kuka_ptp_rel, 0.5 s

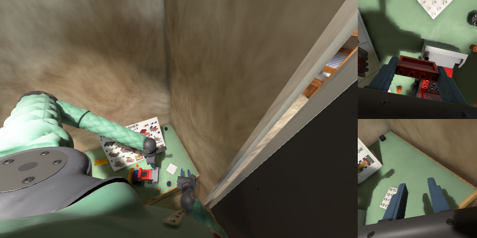R joints -3 21 -64 115 -41 -49 66, 435 133 91, 79 41 -46, 38 -91 -16, 35. L joints 62 72 -114 131 45 -61 10, 395 353 118, 0 0 -100, -89 -46 0, 63. Torso joints 903. Base. Head 25 45. Camera 131 39 914, 64 30 -71, 42 -91 0

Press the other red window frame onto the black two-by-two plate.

R: PTP_REL {A1 0.12, A2 0.01, A3 0.05, A4 -0.08, A5 0.24, A6 0.04, A7 -0.01}
L: PTP_REL {A1 -4.05, A2 3.01, A3 -2.75, A4 3.28, A5 -7.92, A6 1.32, A7 3.58}
L: GRIP(53.0)
SET_base({forward 0.1, left -0.1, turn_left -0.04})
